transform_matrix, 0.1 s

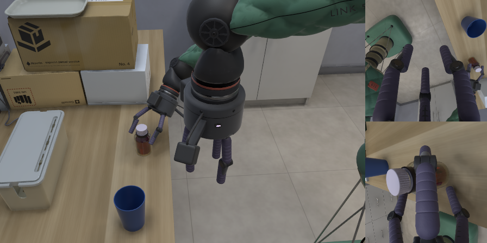R 774 -256 47, 50 58 -64, 44 -81 -39, 80. L 642 123 336, 0 0 -100, 100 -1 0, 48. Camera 710 480 733, -5 -76 -65, -100 7 0
right matrix: 0.744 0.439 0.503 0.774 0.088 -0.812 0.578 -0.256 0.662 -0.386 -0.643 0.047; gripper: 0.080
left matrix: 0.011 1.000 -0.001 0.642 1.000 -0.011 0.002 0.123 0.002 -0.001 -1.000 0.336; gripper: 0.048

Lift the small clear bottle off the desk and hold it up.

right matrix: 0.739 0.442 0.508 0.774 0.088 -0.811 0.578 -0.255 0.667 -0.383 -0.639 0.047; gripper: 0.040
left matrix: 0.011 1.000 -0.002 0.642 1.000 -0.011 0.001 0.123 0.001 -0.002 -1.000 0.336
